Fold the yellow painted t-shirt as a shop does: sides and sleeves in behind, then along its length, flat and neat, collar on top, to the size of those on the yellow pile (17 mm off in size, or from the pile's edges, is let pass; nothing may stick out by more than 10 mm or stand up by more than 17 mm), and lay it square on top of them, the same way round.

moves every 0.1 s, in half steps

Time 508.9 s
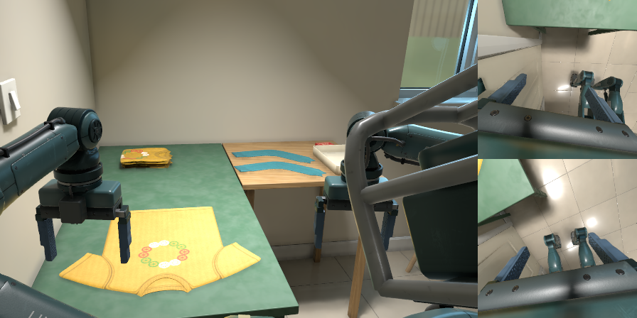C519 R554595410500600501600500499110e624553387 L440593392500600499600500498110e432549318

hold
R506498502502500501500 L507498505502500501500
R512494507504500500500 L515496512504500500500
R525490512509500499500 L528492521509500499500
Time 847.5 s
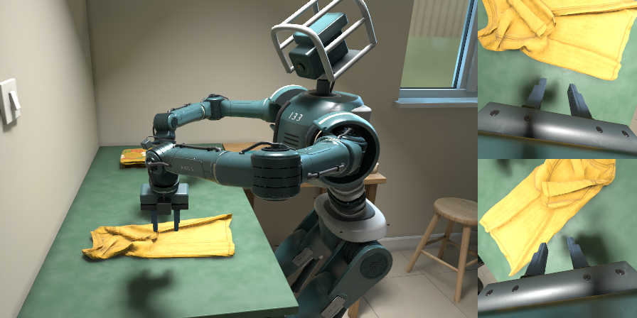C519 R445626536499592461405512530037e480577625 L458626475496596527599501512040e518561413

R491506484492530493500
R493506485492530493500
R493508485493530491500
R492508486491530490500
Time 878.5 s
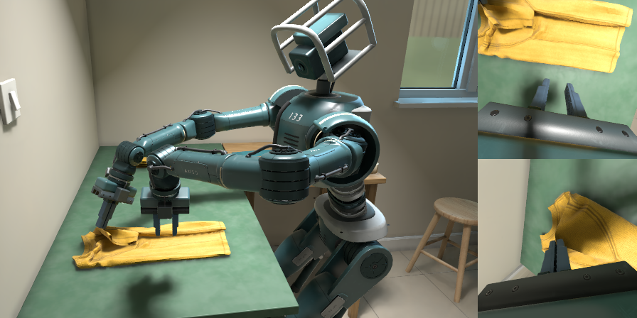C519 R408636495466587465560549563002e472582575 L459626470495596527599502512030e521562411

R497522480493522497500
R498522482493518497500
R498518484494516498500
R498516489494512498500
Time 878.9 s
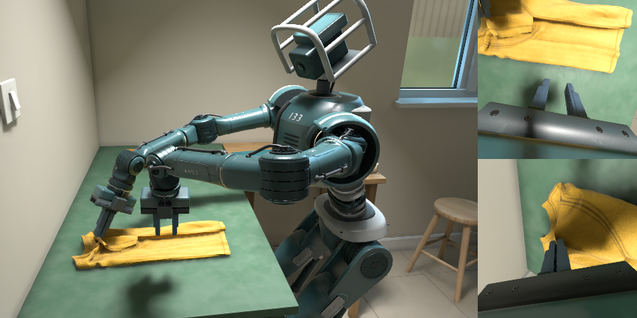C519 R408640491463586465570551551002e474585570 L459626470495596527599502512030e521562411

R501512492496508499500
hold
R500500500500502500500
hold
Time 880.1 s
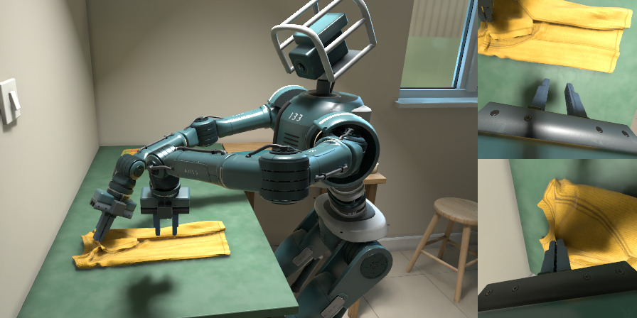C519 R407643490462586465573551546002e474586569 L459626470495596527599502512030e521562411

R496516499498506499500
R497516501496508500500
R497518501496508500500
R496518500496506500500
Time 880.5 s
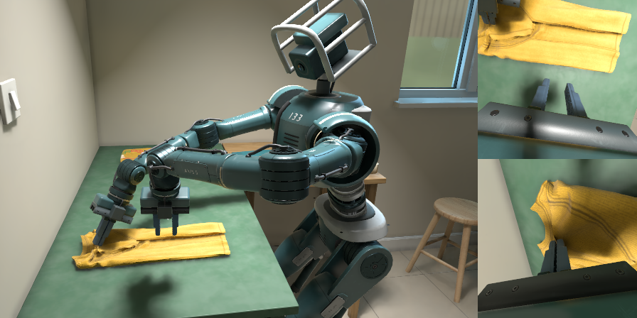C519 R407646491460585465575552541002e475588568 L459626470495596527599502512030e521562411

R496514499497506501500
R497512501497506501513
R497508501
hold
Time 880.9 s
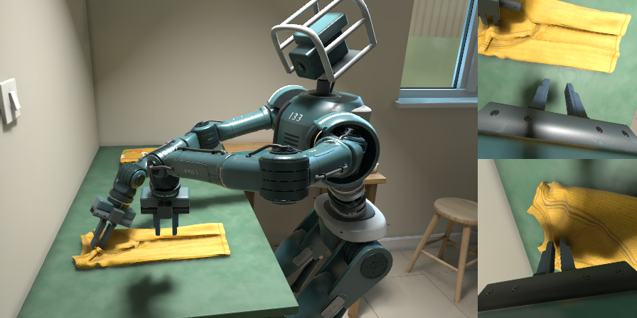C519 R406647491458584465576554538014e475590568 L459626470495596527599502512030e521562411

R500504500
R500506500501500498503
hold
R500506500501500498504
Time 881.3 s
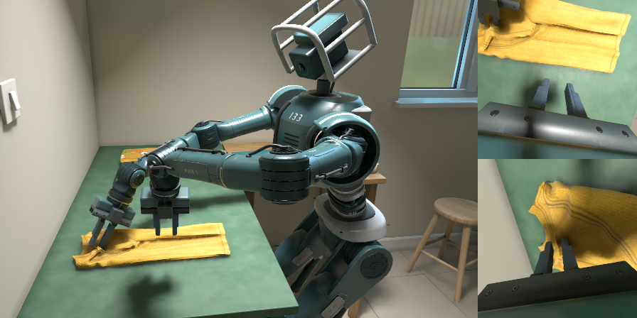C519 R405647490458584465576553538020e475590567 L459626470495596527599502512030e521562411

hold
R499506502501500498504
R499504502
R500504500500500500503
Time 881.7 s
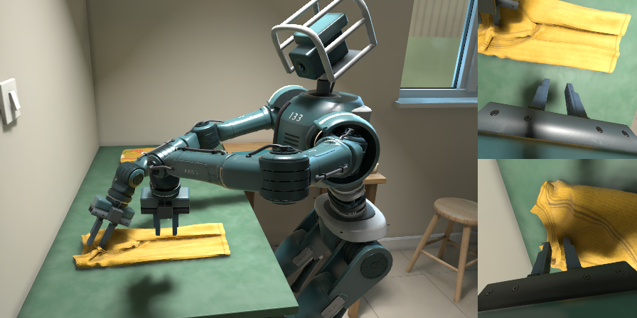C519 R405647490459584464576553537025e476589567 L459626470495596527599502512030e521562411

R500502500
R501500503
R500492504503498499500
R502484507503496499504
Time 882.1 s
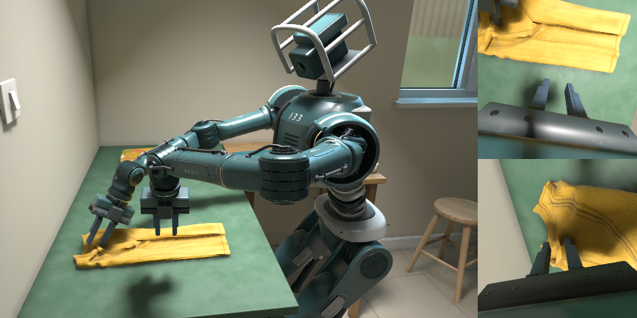C519 R405646491459584465576553539030e475589567 L459626470495596527599502512030e521562411

R503472508504494500500
R504464512504492500500
R505464515506488500500e491476524
R508468518507486498500e491474524
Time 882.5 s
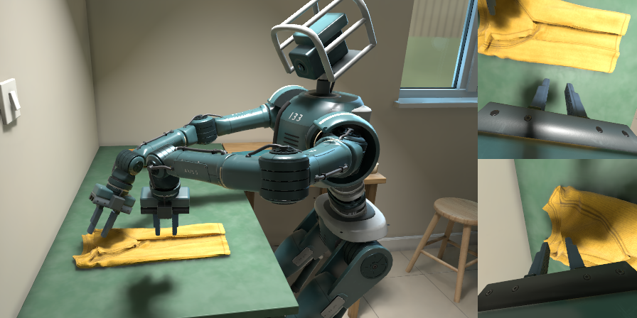C519 R406639493461585465572551546030e473585572 L459626470495596527599502512030e521562411

R511470521507486498500
R515474523507484498500
R520476527506480500500
R524476533508478501500
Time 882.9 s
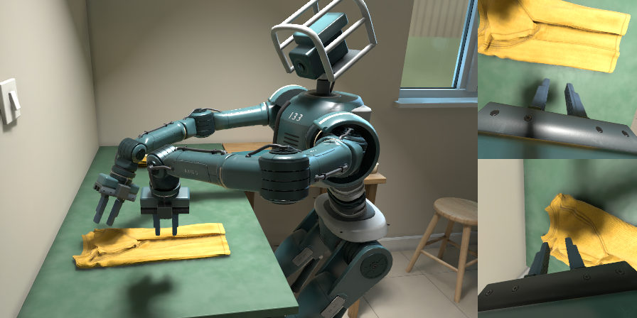C519 R410633499466587465566549558030e471581579 L459626470495596527599502512030e521562411

R529476537509476499500
R531478537509474499500
R533480538507472498500
R534482539507470498500
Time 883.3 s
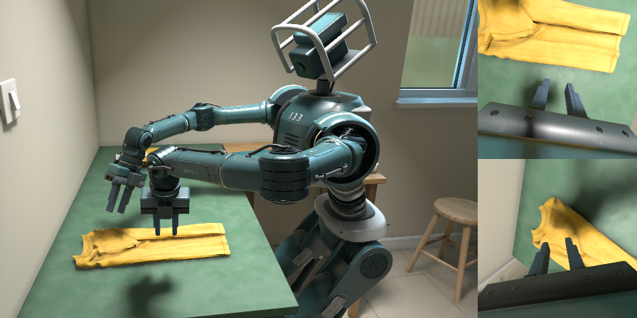C519 R417628507473590464552545573030e471579590 L459626470495596527599502512030e521562411

R533486538508470501500
R533488536508472501500
R532490534507472498500
R531494531507472498500e504486534
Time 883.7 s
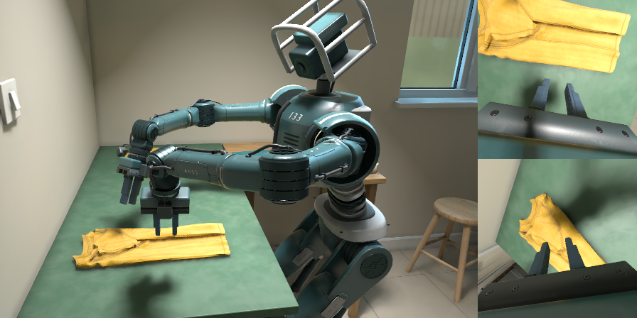C519 R424626515480591465535540585030e471578600 L459626470495596527599502512030e521562411

R528496528506474500500e504488529
R528498528506474500500
R528496528506474500500
R528496528506472500500
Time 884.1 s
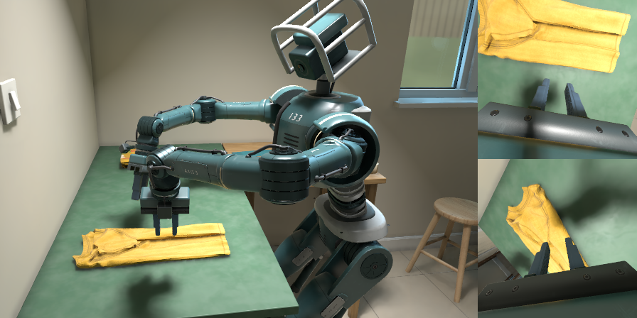C519 R430625521486593466517536592030e473576606 L459626470495596527599502512030e521562411

R529498526506472500500
R529498526506472500500
R529498526504472500500
R527498525504474500500
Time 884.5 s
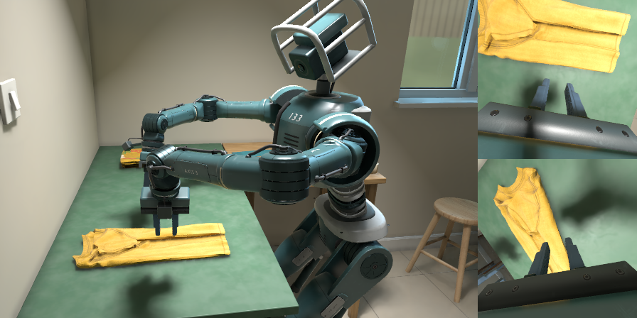C519 R436625527493594467497532595030e474576612 L459626470495596527599502512030e521562411

R526500521504476500500
R523500517504478500500
R517500513504482501500
R512500509502488501500
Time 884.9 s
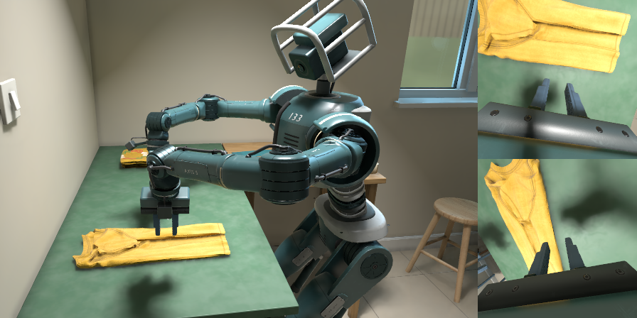C519 R441625531497595469483530594030e475576615 L459626470495596527599502512030e521562411

R507500505
R501500503501498498500
R500500500
hold
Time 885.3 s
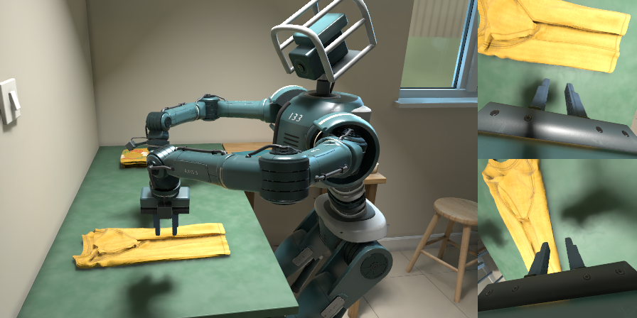C519 R441625531498595470481529594030e475576616 L459626470495596527599502512030e521562411

hold
hold
R505500498499494502503 L503502503500500500503
R510502495501488503508 L508502507500500500507
R517504494503480503500 L512502509499500497500
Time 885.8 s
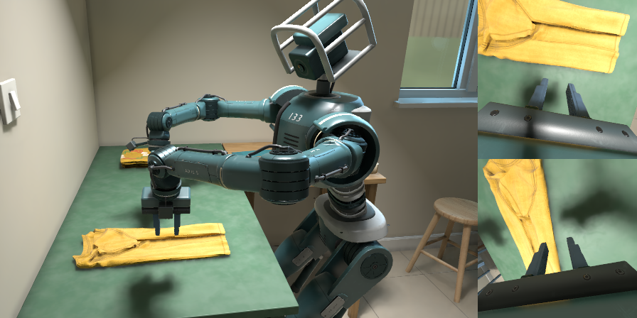C519 R442625531498595470477529593038e475576615 L460626471495596527599502512037e521562411

R524504492504474506507 L513504511498498499506
R529506492504468506500e499494497 L518506515498498499500
R531506491504466506505 L521506519496498499506
R530508490504464506500 L522508521496498499500
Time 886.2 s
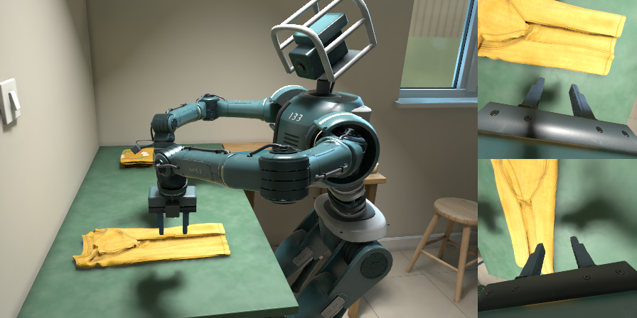C519 R448626529501596473456525586050e475575614 L463627474496597525599501513049e521561411

R529510492504464506505 L524510522496498499506
R529510492502466505500 L524510522496498499500e493492506
R528508489502466505505 L522510521496498499505
R528510489502466507500 L521510519496498499500
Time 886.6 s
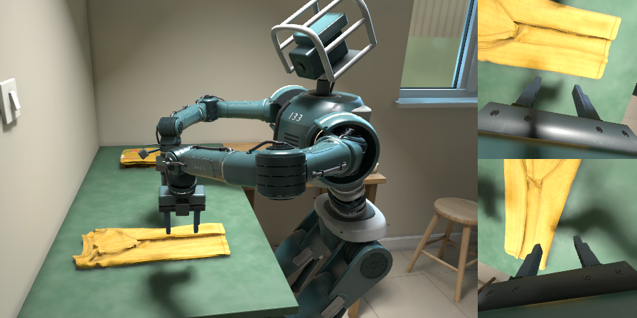C519 R454628527503597476434520572060e474576613 L468629479496597522599501515060e520560412

R525510490502468507503 L521512519498498499504
R525510490502468505500 L521514519498498499500
R524512492502468505500 L519514518496498499500
R523512491502468505500 L517512517
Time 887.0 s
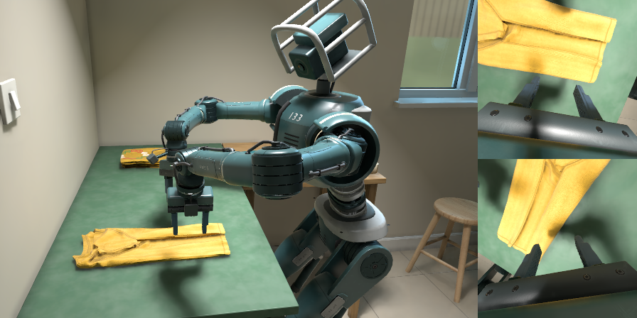C519 R460630525504597478417516554063e474577611 L472632483496598520599501517064e518561413

R523512491502468507504 L515512516496500499503
R523512491503468508500e496496488 L514514514
R523514491503466508500e496496488 L513516516496498499500
R521512489502464507500e496500483 L513518516
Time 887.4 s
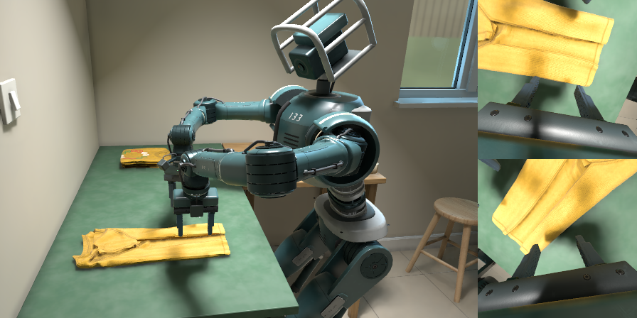C519 R465633523504598481406510532067e473577608 L475635486497598517598500517067e515561415

R523516490502462507500 L513518516496498499500
R521516489503462508500 L514518514
R523516490503464508503 L512518513498500499503
R521518491502466505500 L510520512498500499500e488500510
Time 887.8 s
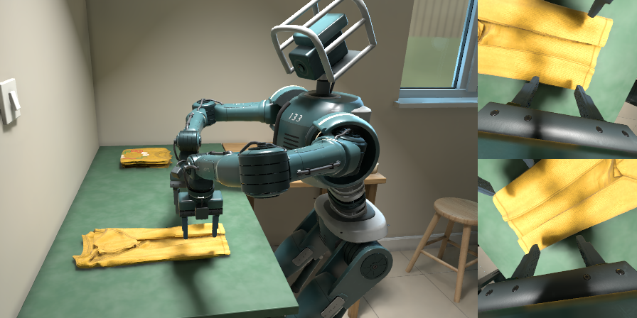C519 R469636521503599484400504504070e472578605 L478639489497599515598500518070e513562417

R517518494502468505500 L509520510
R513518494502474505500 L504518506498498499500
R513518494501480503500 L503518503
R508518497502488501500 L501518503
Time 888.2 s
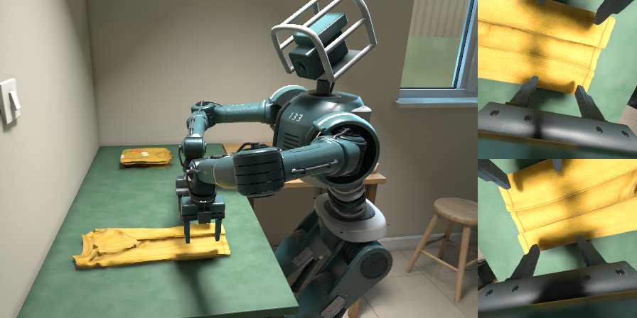C519 R473640520503599486401501484070e472580602 L479643491498599514598499519070e511563419

R503518499500494500500 L499518502
R500518500 L500518500
R500518500500500500500 L500518500
R500518500 L500518500
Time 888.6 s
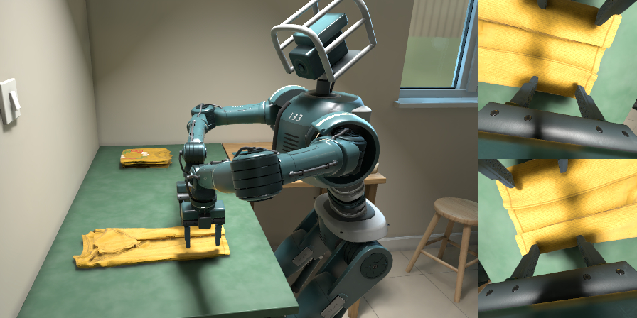C519 R473644519503599487402501481070e472582602 L480647491498599514598499519070e510565420

R500518500 L500516500
R500518500 L500516500
R502518501 L500514500
R502518501 L500512500
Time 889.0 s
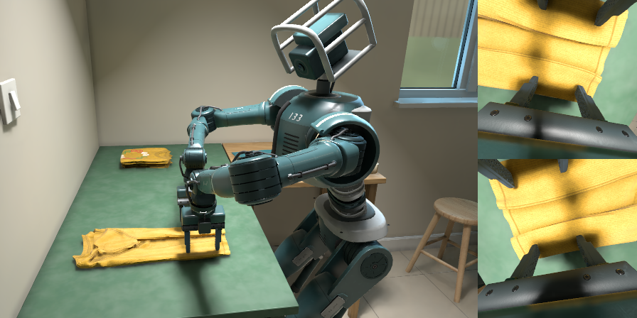C519 R473648519503599487402501482070e472584601 L480651491498599514598499519070e509567420

R500516500 L500510500
R500512500 L500508500
R500510500 L500506500
hold
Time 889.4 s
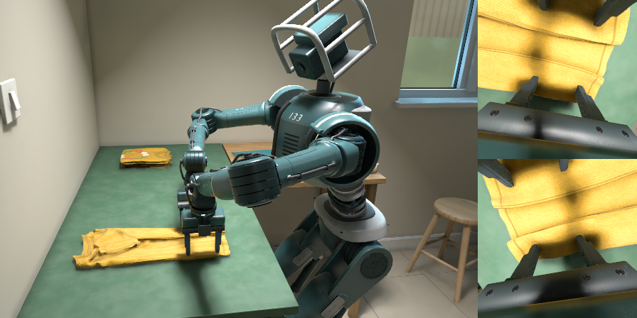C519 R473650519503599487402500482070e473585601 L480652491498599514598500519070e509568420

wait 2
L500504500
L500506500
R504506500 L504506501
R510506502 L508504501
R516506502 L516504502
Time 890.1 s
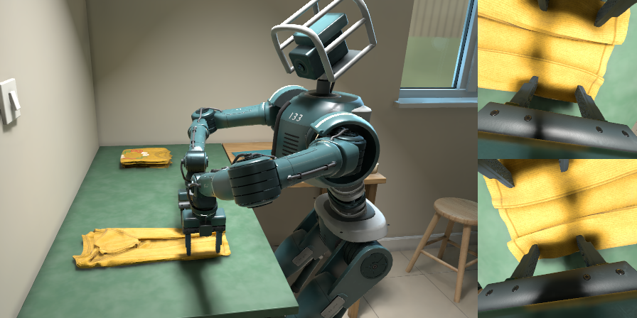C519 R474650519503599486402500482070e473585601 L480652491497599514598500519070e509568420

R522506504 L523504502
R526506506e499496502 L526504504e500496500
R528506506 L528506504
R528506506 L528504504
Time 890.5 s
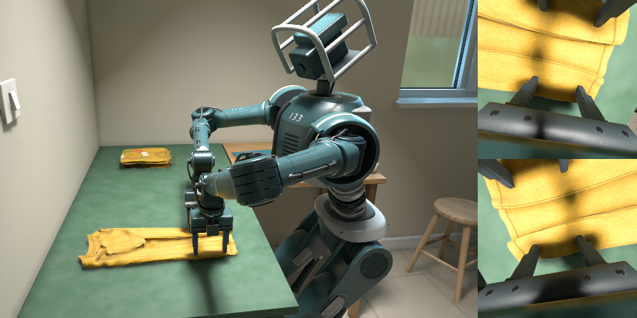C519 R479650520503599486402500482070e473584602 L485652492497599514598500519070e510568420

R528506506 L528504504
R528506506 L526506504
R528506506 L526504504
R528504506 L528504504
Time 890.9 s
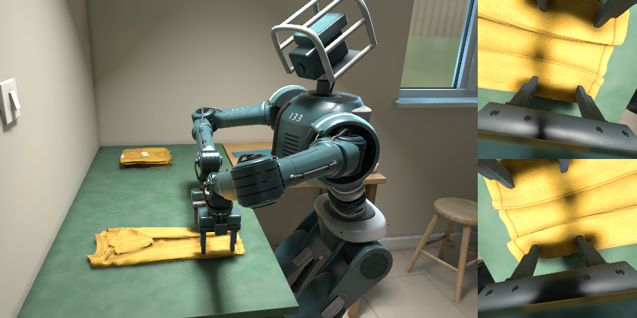C519 R484651521503599486402500482070e473585603 L491652493497599514598500519070e510568419

R528504506 L528506504
R528506506 L528504504
R528504506 L529504503
R528504506 L526506504
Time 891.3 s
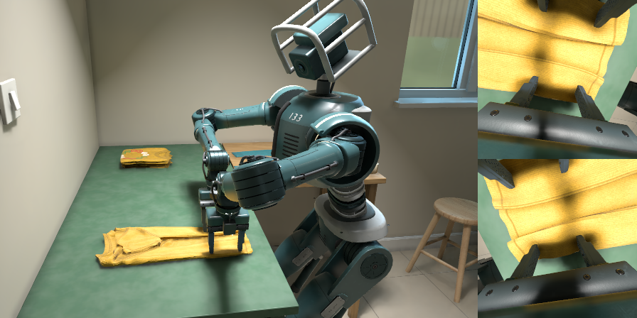C519 R490651522503599486402500482070e473586603 L496652494497599514598500519070e511569419

R526504506 L526504504
R526504506 L526504504
R524504505 L526506504
R519504505 L521506502498500499500
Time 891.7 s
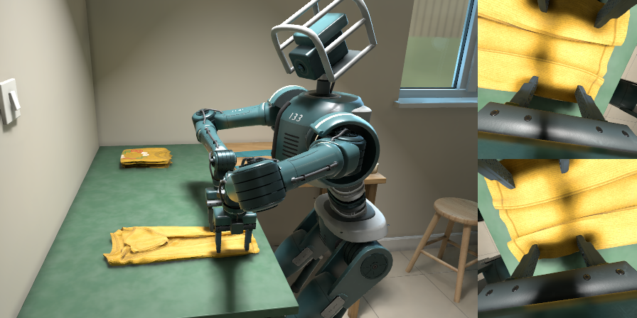C519 R495651523503599486402500482070e473586603 L501652495497599514598500519070e511570418

R514504503 L516504502
hold
R504504501 L504504500
R504500501 L503500499
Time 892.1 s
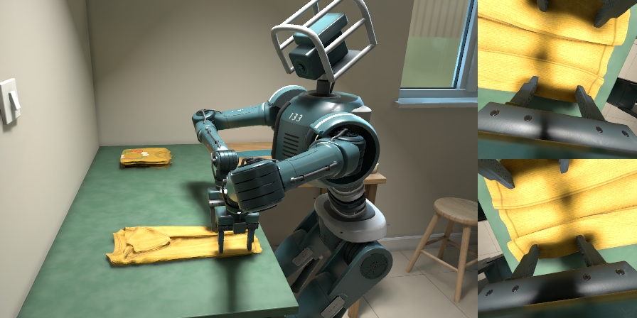C519 R496651523503599487402500482070e473587603 L502652496497599513598500519070e510570419

R502494501 L503494499
R500486500 L501486498
R498478499 L500478500e503482499
R496472500 L498472499e503474497
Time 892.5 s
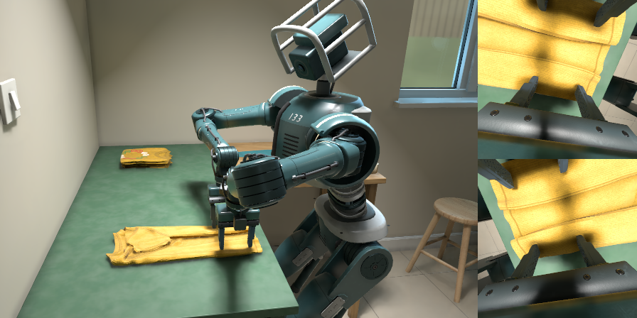C519 R496647523503599487402501482070e473585603 L502649495497599513598500519070e511568418

R496470500 L496468499
R496470500 L494470498
R494472500 L494474498
R487474499 L489474496
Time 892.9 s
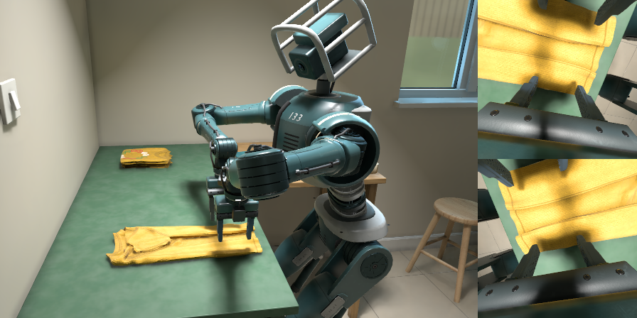C519 R495641524503599487402501482070e472582603 L501642495498599513598500519070e512563418

R479478498 L481476495
R465480497497502501500 L465480491502498501500
R450480496496504500496 L453480488502498501496
R438482494496504500500 L441480486502498501500
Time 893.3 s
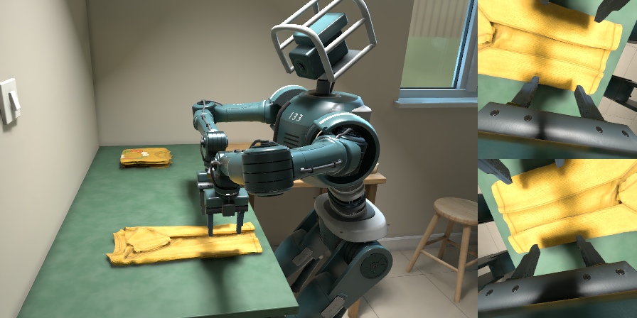C519 R486636523503599485401500483066e473579605 L493637493497599514598500520066e514561416

R431484495496504500495e501482509 L434482483501498503496
R425484495496504500500e500486504 L426484480501496503500
R421486493496504500500e500494500 L424486481501496503500
R422492492496506500500 L423490483501496503500
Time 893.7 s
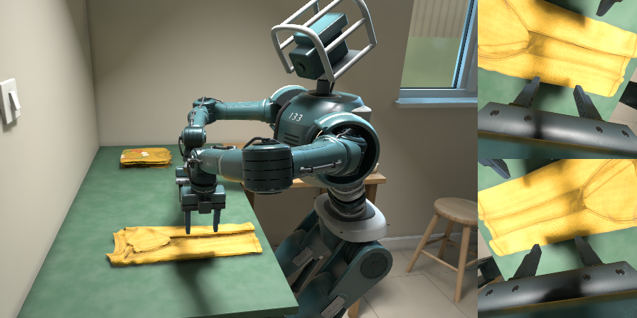C519 R470633521502598482401500486063e473577607 L477634489495599515598501522063e514560416

R424494492495506502496 L425492482503496503496e490498509
R430496493 L429496484e487498512
R435498492497504503500 L435498486501498503500
R436502493497504503500 L437500486500496504500
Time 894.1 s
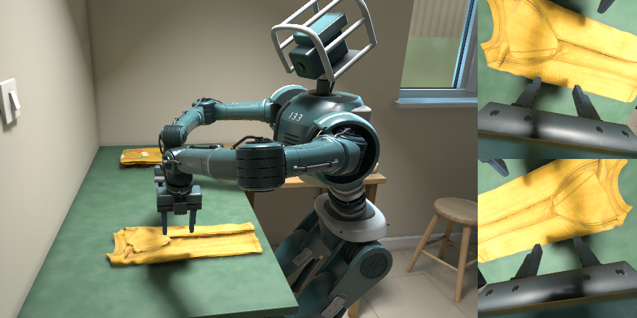C519 R455632519500598479401498490059e472577605 L462633485493598517597502524059e511560419

R438504494497504503496 L437502485502496505496
R438506494497504503500 L439504485502498505500
R439506492496504505500 L437506486500498504500
R439508492496504505500 L436508488500496504500
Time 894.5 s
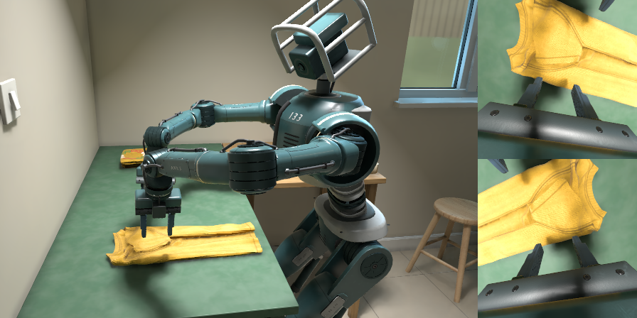C519 R441633518497597476400495492055e472578601 L448634482490598517596505526055e508563422

R439510492496504505497 L437508486502496507496e482508519
R440512494496504505500 L439510485502496507500e481506521
R445512494496504505500 L443512487500496506500
R451512494498504506500 L450512490500498506500
